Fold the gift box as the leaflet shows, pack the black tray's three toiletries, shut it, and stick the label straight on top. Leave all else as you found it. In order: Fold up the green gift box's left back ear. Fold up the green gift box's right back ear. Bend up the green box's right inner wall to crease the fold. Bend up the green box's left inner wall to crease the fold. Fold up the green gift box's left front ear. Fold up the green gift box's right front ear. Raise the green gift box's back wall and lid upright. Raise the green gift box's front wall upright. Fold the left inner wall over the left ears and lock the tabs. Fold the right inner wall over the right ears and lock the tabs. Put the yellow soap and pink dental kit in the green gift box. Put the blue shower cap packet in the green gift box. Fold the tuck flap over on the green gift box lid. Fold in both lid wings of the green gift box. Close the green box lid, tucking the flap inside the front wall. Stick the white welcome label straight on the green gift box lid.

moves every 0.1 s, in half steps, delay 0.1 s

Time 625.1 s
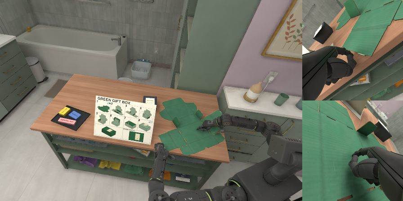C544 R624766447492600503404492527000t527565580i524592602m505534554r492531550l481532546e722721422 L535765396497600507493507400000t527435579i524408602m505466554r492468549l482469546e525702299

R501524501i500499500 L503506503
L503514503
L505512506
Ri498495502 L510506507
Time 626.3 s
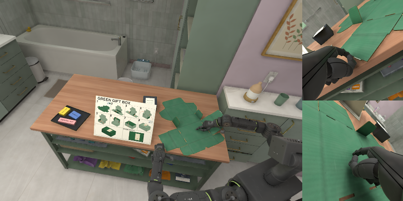C544 R624767448488599503404488526000t527565580i525595601m505534554r492531550l481532546e723722421 L538767398516598515496516401000t527435579i519410603m505466554r492468549l482469546e525704299

L511480506518500461500i508496498
Ri498492503 L517474509518502464500i509495498
Ri498491503 L522468512517502468500i510495498
L526462514514502474500i508498498
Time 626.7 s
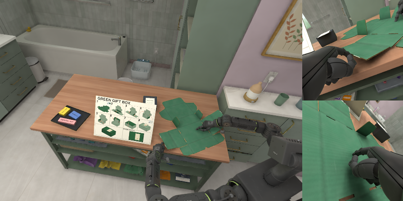C544 R624767447488599503404488526000t527565580i525595601m505534554r492531550l481532546e723722421 L540764399538589526502528404000t527435579i523407602m505466554r492468549l482469546e525707296

Ri497490504 L535452517508500482500i505499499
Ri497489504 L543442520
Ri497488504 L554436526i503501500
L560434529i502500500
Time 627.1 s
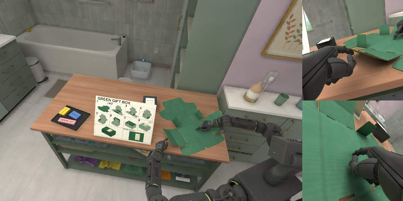C544 R624767448488599503404488526000t527565580i525595601m505534554r492531550l481532546e723722421 L546756402549581531506533406000t527435579i529405600m505466554r492468549l482469546e525707296

Ri497488504 L568436532497502506500i501500500
Ri497487504 L571438532494502511500i500499500e497454538
L572446534491502517500i499501501e498448554
Ri497486504 L572452534491500520500i498502501e500452555
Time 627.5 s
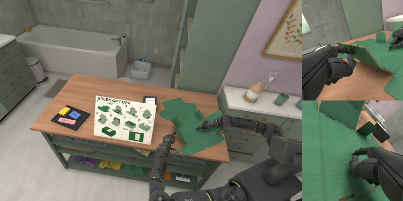C544 R624767447488599503404487526000t527565580i525595601m505534554r492531550l481532546e723722421 L558744407547583529504531405000t527435579i530406601m505466554r492468549l482469546e524702301

L570462533488500519500i498502501
Ri496485505 L560464529489500521500i498501501
L531446515496502523500i498501500
L494424500505504526500i498500500
